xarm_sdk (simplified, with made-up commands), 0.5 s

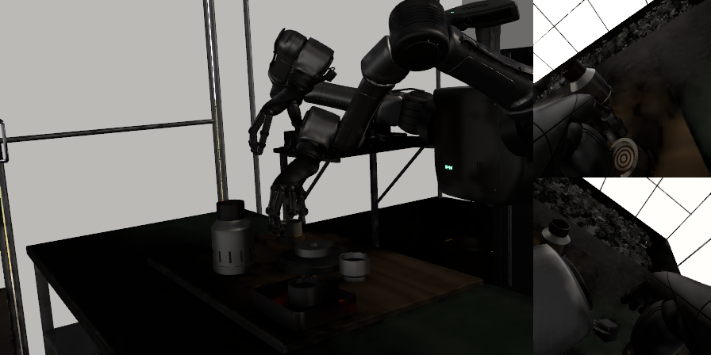R 559 -132 206, 0 0 -100, 100 0 0, 104, tips 9 -10 133, 25 112 135, 7 113 135, -11 113 131. L 606 0 50, 0 0 -100, -87 -49 0, 63, tips 12 -11 134, 26 -91 136, 7 -90 135, -11 -43 71. Camera 1082 1142 351, -35 -92 -16, -93 36 -6
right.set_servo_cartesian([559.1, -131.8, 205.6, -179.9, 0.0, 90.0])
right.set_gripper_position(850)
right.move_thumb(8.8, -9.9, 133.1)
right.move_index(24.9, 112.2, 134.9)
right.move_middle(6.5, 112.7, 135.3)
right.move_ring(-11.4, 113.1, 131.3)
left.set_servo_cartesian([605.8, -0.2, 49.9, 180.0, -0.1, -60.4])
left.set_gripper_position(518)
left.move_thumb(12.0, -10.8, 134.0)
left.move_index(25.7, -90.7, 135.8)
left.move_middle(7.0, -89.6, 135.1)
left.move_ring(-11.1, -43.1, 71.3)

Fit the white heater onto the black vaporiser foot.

right.set_servo_cartesian([558.8, -131.6, 205.8, -179.9, 0.1, 90.0])
left.set_servo_cartesian([605.2, 0.3, 47.4, 180.0, -0.1, -60.4])
left.set_gripper_position(243)
left.move_thumb(13.3, -17.5, 134.1)
left.move_index(25.8, -78.6, 135.8)
left.move_middle(7.0, -79.5, 135.5)
left.move_ring(-11.1, -43.1, 71.4)
